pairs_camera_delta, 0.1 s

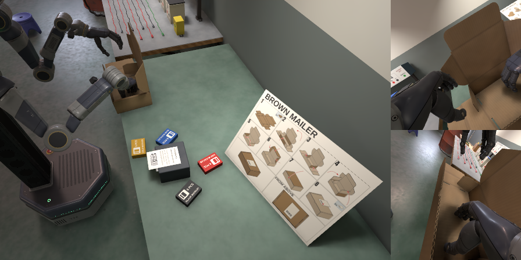R -321 -158 1203, 2 64 77, 2 -77 64, 72, tips 15 3 124, 21 90 125, 4 90 125, -12 91 122, -28 91 108. L -402 -392 1239, 41 63 66, -89 43 14, 59, tips 15 -11 125, 21 -84 125, 4 -86 125, -12 -87 122, -27 -88 109. Base. Camera 838, 0 -64 -77

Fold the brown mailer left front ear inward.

R: position x=+0 y=+8 z=+8 rotation rx=-1.5 ry=-0.3 rz=+0.3 grip=+2 thumb thumb_x=+0 thumb_y=+1 thumb_z=+0 index index_x=+0 index_y=+1 index_z=+0 middle middle_x=-1 middle_y=+2 middle_z=+1 ring ring_x=+0 ring_y=-1 ring_z=+0 little little_x=+0 little_y=+1 little_z=+0 | L: position x=+22 y=-16 z=+9 rotation rx=+0.8 ry=+0.5 rz=-3.3 grip=+4 thumb thumb_x=+0 thumb_y=+3 thumb_z=+0 index index_x=+1 index_y=-2 index_z=+0 middle middle_x=+0 middle_y=+0 middle_z=+0 ring ring_x=+0 ring_y=+0 ring_z=+0 little little_x=+0 little_y=+0 little_z=+0 | base forward=+0 left=+0 turn_left=+0.0
